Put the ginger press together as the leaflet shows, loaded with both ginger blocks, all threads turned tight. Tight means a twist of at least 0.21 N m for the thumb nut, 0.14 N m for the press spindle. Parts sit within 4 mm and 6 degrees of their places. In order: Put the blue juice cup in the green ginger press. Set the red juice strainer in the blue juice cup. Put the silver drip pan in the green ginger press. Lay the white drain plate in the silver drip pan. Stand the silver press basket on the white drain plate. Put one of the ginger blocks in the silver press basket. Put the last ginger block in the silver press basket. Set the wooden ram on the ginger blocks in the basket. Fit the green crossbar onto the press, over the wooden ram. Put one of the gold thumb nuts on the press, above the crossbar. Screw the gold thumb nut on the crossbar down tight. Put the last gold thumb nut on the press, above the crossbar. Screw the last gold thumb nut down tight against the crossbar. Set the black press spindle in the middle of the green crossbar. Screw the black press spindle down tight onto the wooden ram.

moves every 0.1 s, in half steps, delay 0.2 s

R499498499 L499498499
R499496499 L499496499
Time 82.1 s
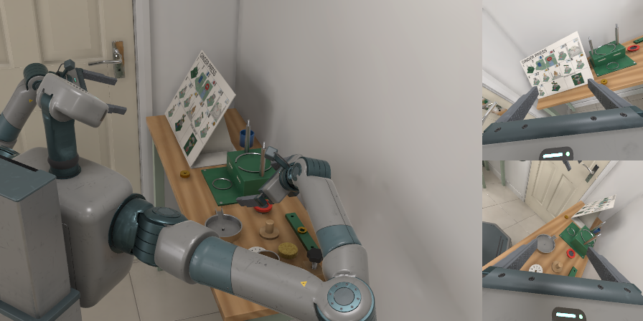C531 R521714562461559571563461567128e557694432 L413707671579539547536532412128e314751630

R499492499e501494501 L499492499e500494500
R499484499e501486501 L499484499e500488500
R499476499e501476501 L499476499e501478499
R499468499e501470501 L497468497e501472499
R499462499e501462501 L499462499e501464499
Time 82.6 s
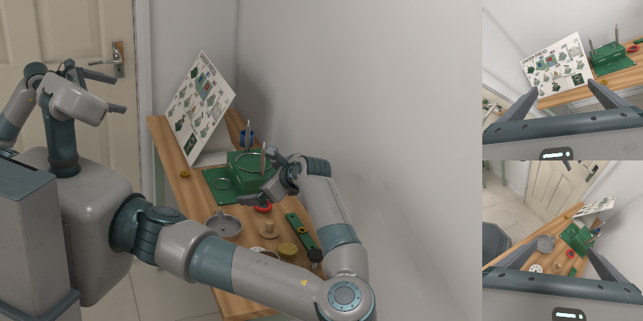C531 R521712562461559571563461567128e557692432 L413705671579539547536532412128e314749630

R499454499e501456501 L499454499e500456500
R499446499e503452503 L499446499e501448501
R499438499e503448503 L499438499e501442504
R499432499e504448507 L497432497e502436507
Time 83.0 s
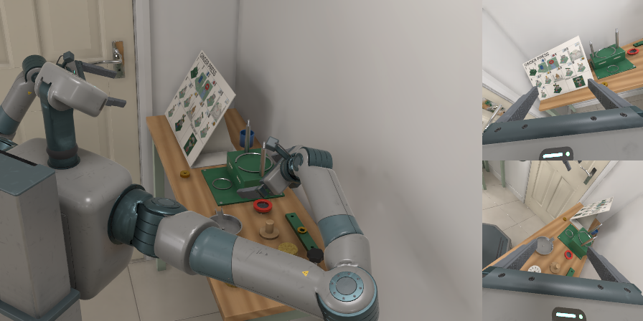C531 R521705562461559571563461567128e557684432 L413699671579539547536532412128e314742630

R499438499e503450506 L499438499e501442504
R499442499e503450503 L499440499e501444501
R497444497e501448501 L499442499e501446501
R497442497e501446501 L499442499e501446501
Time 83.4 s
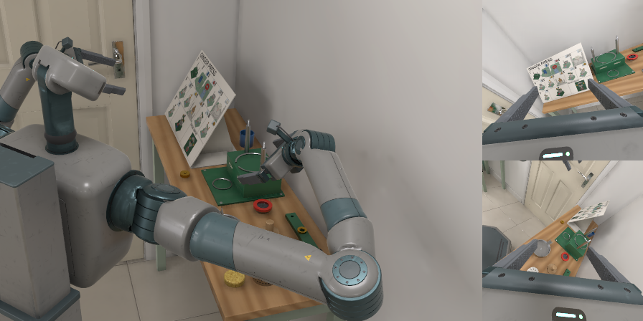C531 R521694562461559571563461567128e557675433 L413688671579539547536532412128e314731631

R497444497e501448501 L497444497e500448500
R499448499e501448501 L499448499e500452497
R499444499e503446503 L499444499e501448499
R499442499e503444503 L499442499e501446501
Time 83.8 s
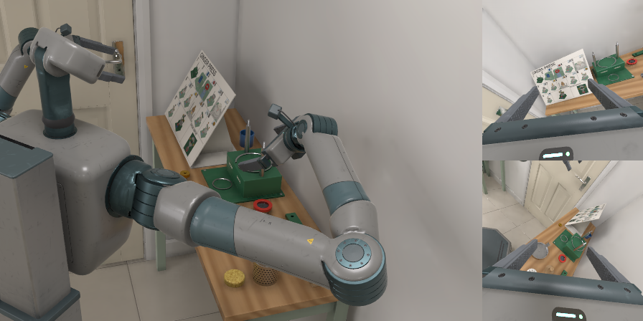C531 R521685562461559571563461567128e557666432 L413678671579539547536532412128e314722631

R499444499e503446503 L499444499e501446501
R499448499e501448501 L497448497e500450500
R499450499e501450501 L497450500e501452499
R499446499e503448503 L496446499e500450500
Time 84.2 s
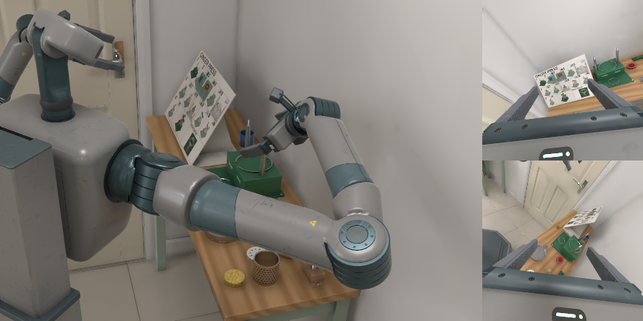C531 R521675562461559571563461567128e557656432 L413669671579539547536532412128e314712631

R499446499e503450503 L499446499e500450500
R499446499e503450503 L499446499e500450500
R497444497e503450503 L499446499e501448501
R497448497e501450501 L499450499e501452499
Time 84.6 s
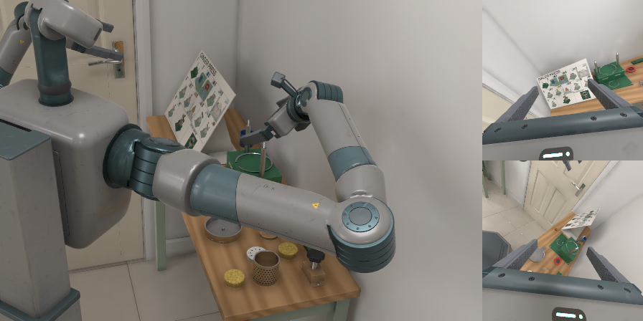C531 R521666562461559571563461567128e557647432 L413660671579539547536532412128e314703631

R497446497e501448501 L497446497e501450499
R499446499e503446503 L497444497e501448499
R499442499e503444503 L497440497e501444501
R499444499e503446503 L499444499e500446500
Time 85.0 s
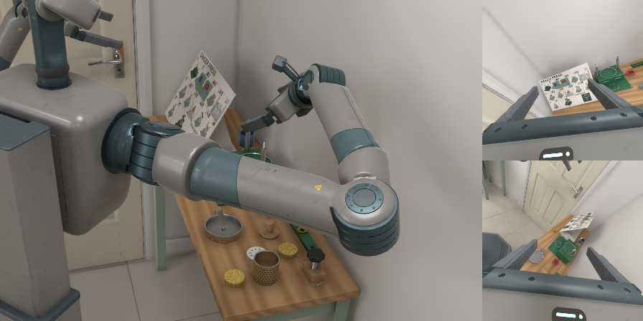C531 R521656562461559571563461567128e557638432 L413650671579539547536532412128e314694631

R499444499e503446503 L499446499e500446500
R499444499e503448503 L499446499e500448500
R497444497e503448503 L497444497e501448501
R497444497e503450503 L497444497e501448501
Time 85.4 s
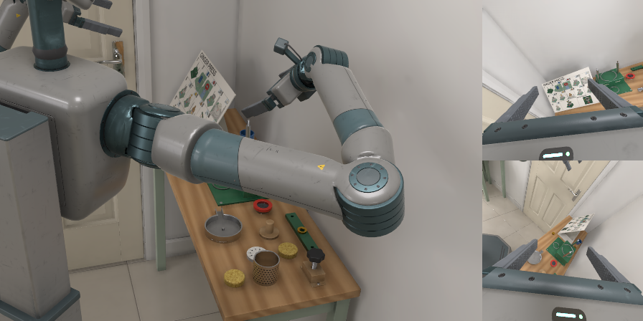C531 R521648562461559571563461567128e557628432 L413641671579539547536532412128e314685631

R497446497e503448503 L499444499e501448501
R499448499e503448503 L499446499e503450500
R499446499e503446503 L499446499e501448499
R499442499e503446503 L497444497e500446500
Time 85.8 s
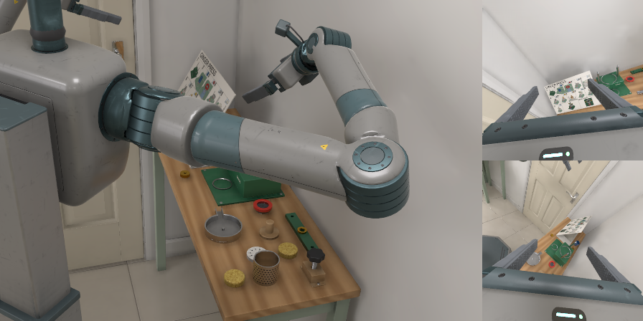C531 R521638562461559571563461567128e557619432 L413632671579539547536532412128e314675631

R497444497e503446503 L497444497e500446500
R497446497e503446503 L497444497e501448501
R497448497e501448501 L499446499e503450500
R499446499e503446503 L499446499e503448500
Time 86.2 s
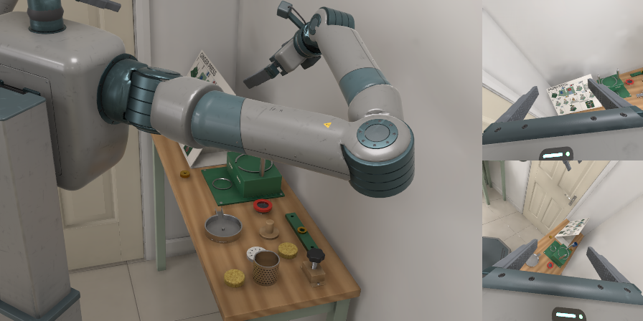C531 R521629562461559571563461567128e557610432 L413622671579539547536532412128e314666631

R499446499e501446501 L499448499e500450497
R499452499e500444500 L497452497e499452496
R497458497e500450500 L497458497e500460494
R497466497e501462501 L497466497e500468497
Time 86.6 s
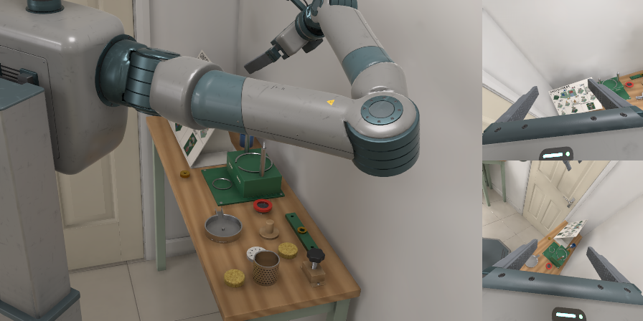C531 R522620562461559571563461567128e557600432 L413613671579539547536532412128e314657630

R497474497e503474503 L499476499e501478499
R499484499e503488503 L499484499
Re503496503
hold
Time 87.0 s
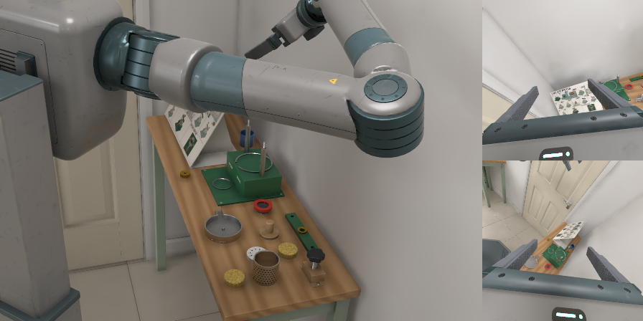C531 R521615562461559571563461567128e557594432 L413608671579539547536532412128e314652630

hold
R506512508501494490500 L499514501501500501500
R516530518503488480500 L499536504503502503500
R530558535505480466500 L502566510504502507500
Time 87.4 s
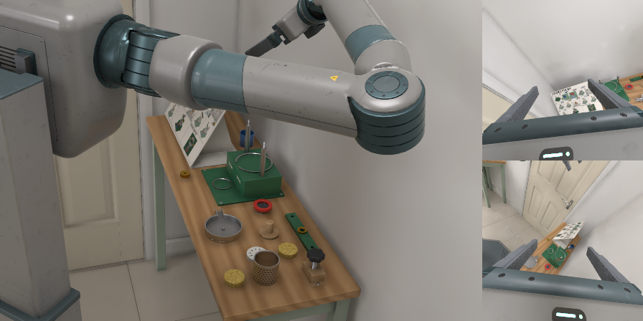C531 R522615562461559571562460567128e557594432 L413608671579539547536532412128e314652629

R540578548506474456500 L503590514504504510500
R549602556508466446500 L502610513507504513500
R552618559508462438500 L500626508507506513500
R550630557508456435500 L500634500509506514500
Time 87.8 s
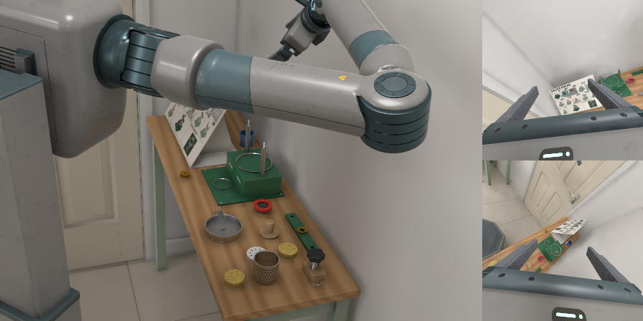C531 R528627570466565568540445573128e563599441 L414622674578542546532536413128e311660623

R546634553508454432500 L497636492509508514500e482566427
R542640549508450432500 L495636482507510513500e482562424
R537642545507448432500 L497636475507512513500e480556420
R530646538506444431500 L495634468506512511500e478548417
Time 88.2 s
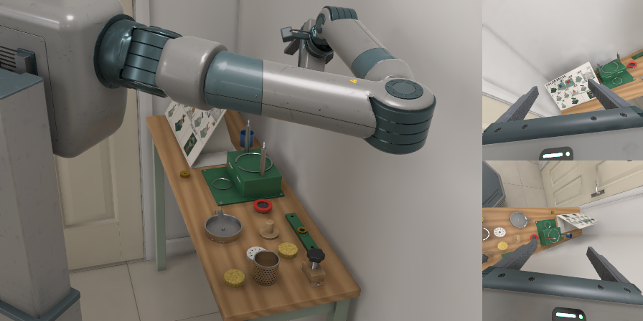C531 R538654581476575562489434574128e568608454 L414649673577546544524544413128e308671610

R524646529503442431500 L495632459507512510500e475544414
R517646522503438431500 L495628448506514506500e473542410
R512642517502436432500 L495624439507514504500
R506634511502434432500 L495618431506514500500
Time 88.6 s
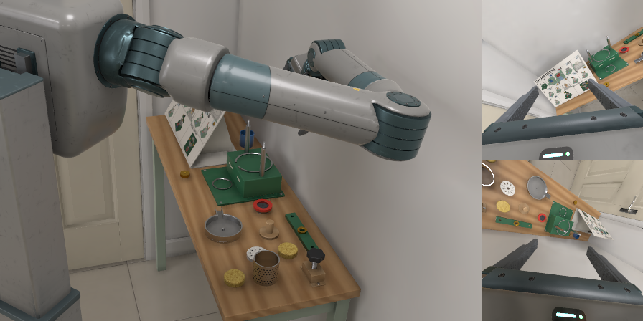C531 R542680587486581557439447559128e570618464 L413672666578548540515548414128e303680595

R500628506500434434500 L496614424504514499500
R497618500499434435500e496550538 L495606417504512493500
R493610496498432436500e495546537 L494598408503510489500
R493602490498430436500e493540533 L493590401503506483500
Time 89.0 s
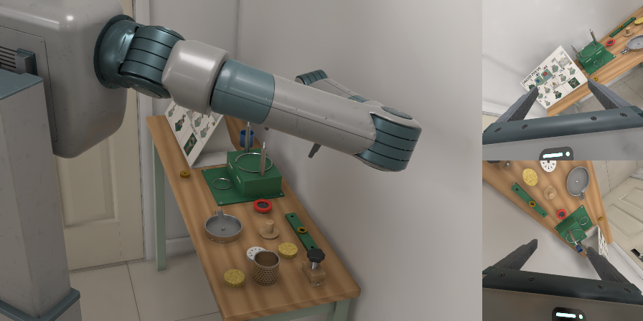C531 R543700588495584554408474531128e570628471 L413690655581546536509551414128e298685577

R490592487496430438500 L490582398501500476500
R490582485495430439500 L482570404498484462500
R490574482493428441500 L468558416492468453500
R490564479492428442500 L447546448487450451500e509500336
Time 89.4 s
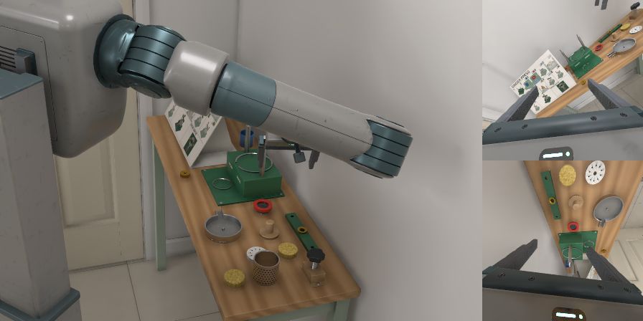C531 R541717587504585553401511489128e569635476 L412705638587534536516550415128e293686553

R491554477492428442500 L430540483481438454500
R494546477491426444500 L421542510475432459500
R497540475491426444500 L417546522471430464500
R502530472488426444500 L414550528468432464500
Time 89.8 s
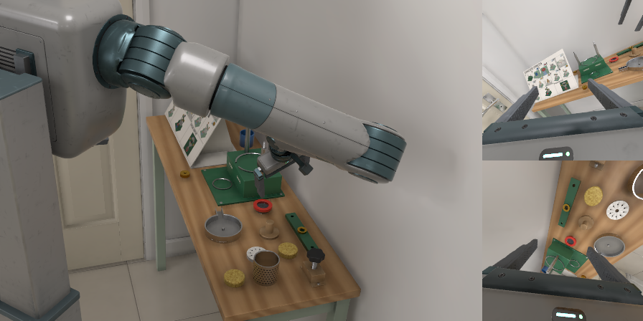C531 R540727583511585552425541448128e568638478 L402713632577515561555531423128e298687525

R504522467488426444500 L413554527467434465500
R509512465486426445500e506480497 L415570513466442475500e484486493
R511508460485426446500e508472491 L419586497463452489500
R516498457484426445500 L426612481458462501500
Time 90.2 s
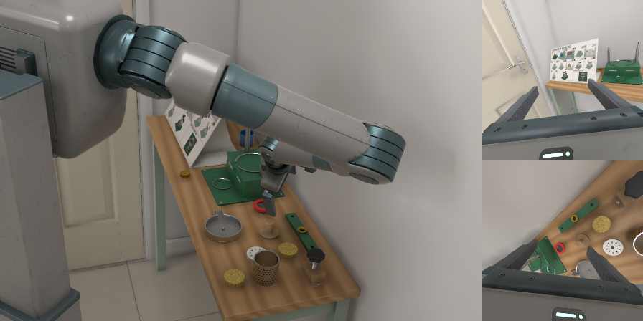C531 R541732578516584552472554421128e568637478 L387722636551517584585504447128e307689511

R522492452482424447500 L434630467451468508500
R532482442479426447500 L450638451445470508500
R540476433478426448500 L467636434439470505500
R544466420478426448500 L490632424436472497500
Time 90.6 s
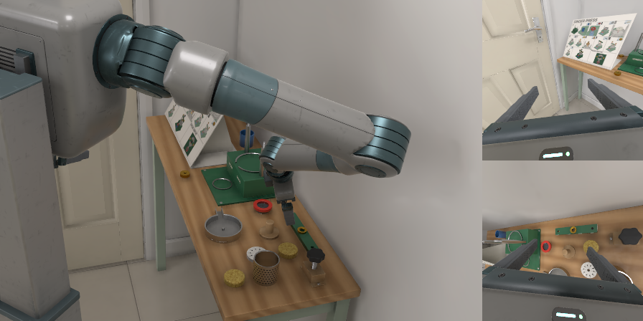C531 R545732570520583551528546415128e570631474 L376743632533541585594493467128e296684521

R548460410477426449500 L510624418436474491500
R544452403475432454500 L527608415440476487500
R537452402477440461500 L536588420446480484500
R524456415481454471500 L536566432457484486500
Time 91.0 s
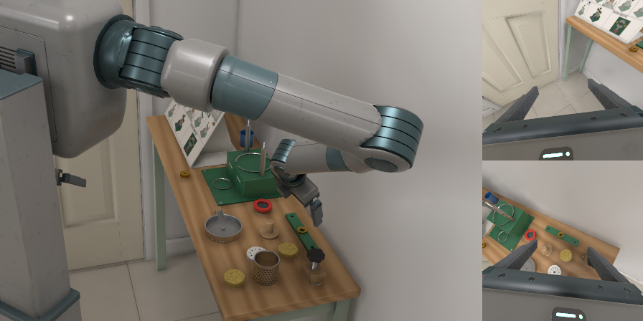C531 R553726555523584549572519433128e569620461 L376765618522569569597481488128e297687527

R516466432486468480500 L526546447467488491500
R507478462491482489500 L517526469480494495500
hold
hold
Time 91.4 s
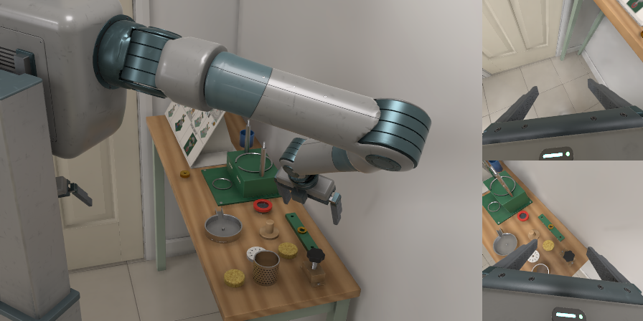C531 R557719543525585547587502451128e566612448 L382775608522581555596473501128e300690530

hold
hold
R496498499
hold
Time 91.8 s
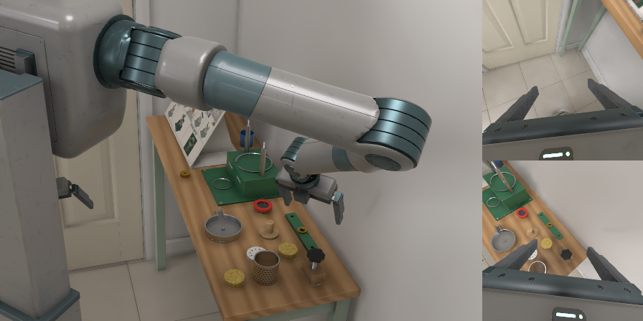C531 R557719542525585546587501451128e565611448 L382775608522581554596473501128e300690530

L497498500
L494498500
hold
hold
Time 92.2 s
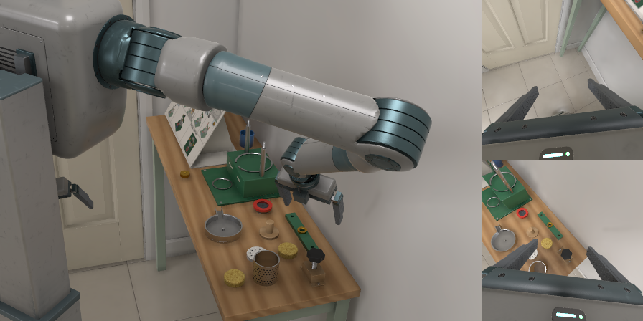C531 R557719542525585546587501451128e565611448 L382775608522581554596473501128e299689531

hold
hold
B503504499
B508510498
L499500501 B514518496
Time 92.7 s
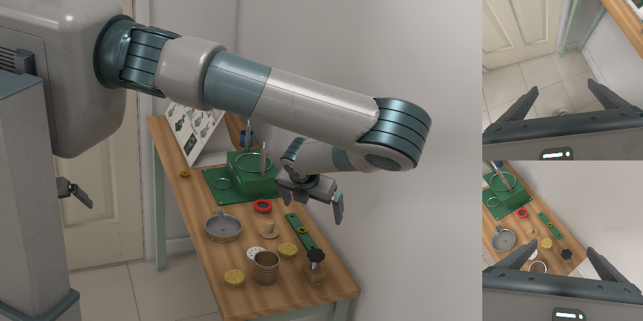C531 R557719542525585546587501451128e565611448 L382775608522581554596473501128e299689531

B520525495
B526532493
B531538492
B535543490
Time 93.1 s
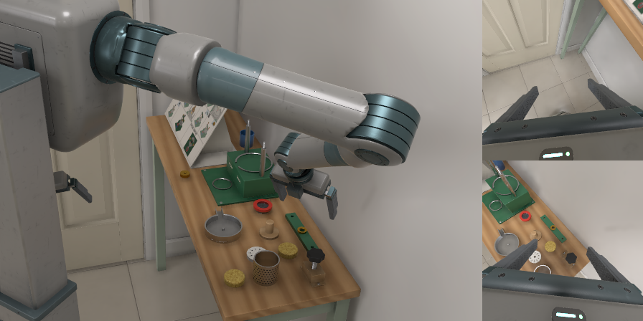C531 R552719551525585546587501450128e560612457 L378775620523581554596473500128e295689544

B538548489
B541551488
B544554488
B545556488
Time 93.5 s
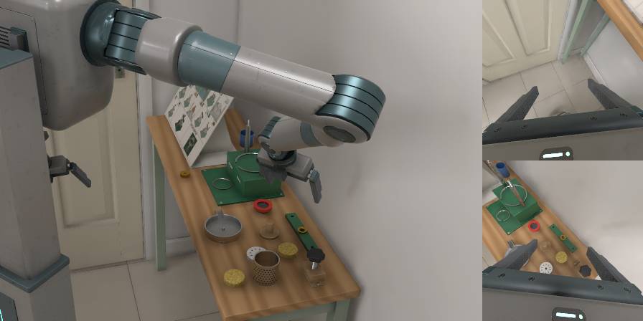C531 R544719570527585545585501447128e549612475 L372775644524581553596473497128e286689570

B546557488
B546557488
B545555488
B543553488
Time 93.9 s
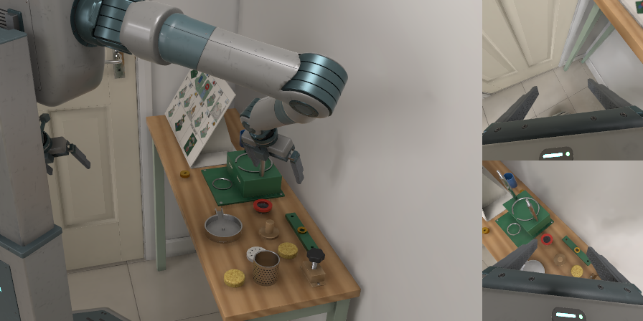C531 R535719593528585544583501444128e536611498 L366775673526581552596473493128e277689602

B540550489
B537546490
B533541491
B528535492
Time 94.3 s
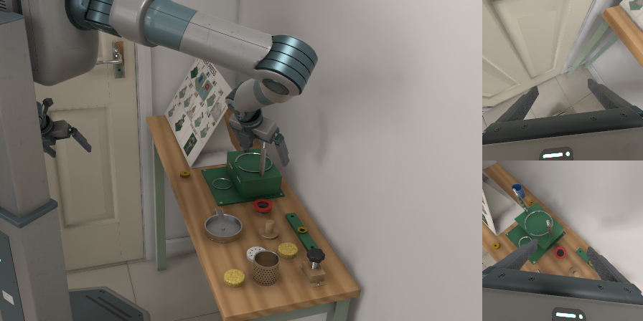C531 R528719614530585543581501442128e525611519 L361775699528581551596473490128e270689631

B523529493
B518522495
B512515497
B506507499
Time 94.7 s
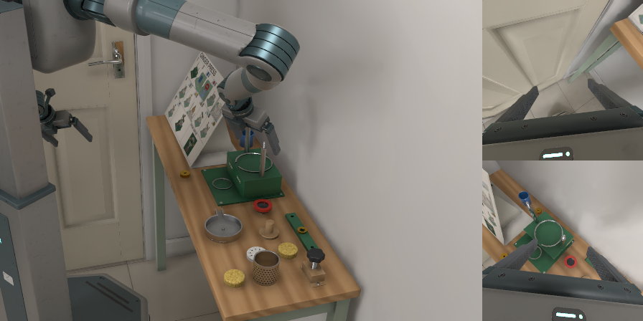C531 R523719626531585542580501440128e519611531 L359775715529581550596473488128e267689649

hold
hold
hold
hold
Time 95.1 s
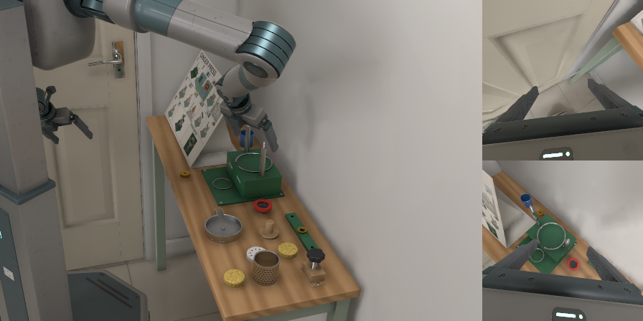C531 R523719628531585542580501440128e519611533 L358775717529581550596473488128e266689651

hold
hold
hold
hold
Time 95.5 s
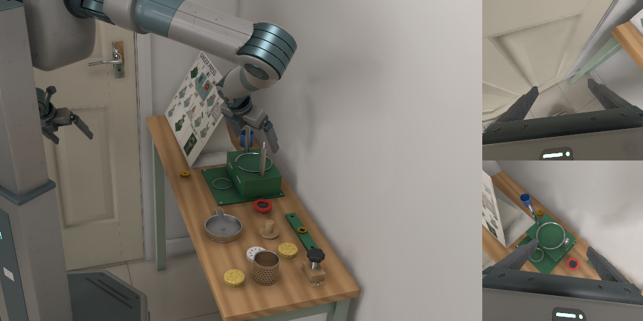C531 R523719628531585542580501440128e519611533 L358775717529581550596473488128e266689651

R504490515500496500460
R509480534502490501460
R512474564503484502469
R508478583504480505500
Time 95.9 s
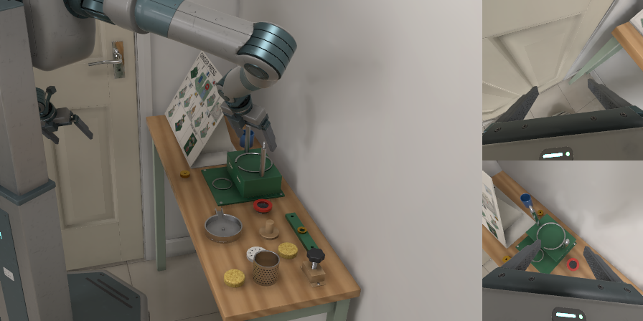C531 R524718630529585543581501442088e519612534 L358775717529581551596473488128e266689651

R492496601504478508500
R474516613505476514500
R462534616507478518500
R463542617507480518500
